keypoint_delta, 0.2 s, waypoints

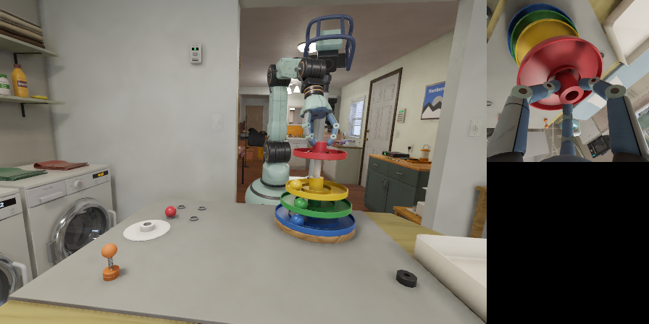R 233 47 669, 5 92 -38, 10 -38 -92, 35, tips 0 -22 146, 23 14 146, -25 14 146. Base. Camera 321, 0 17 99, 100 -2 0

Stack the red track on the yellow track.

R500517500502494486498506514t500503499i492498497m509497497 B500500500
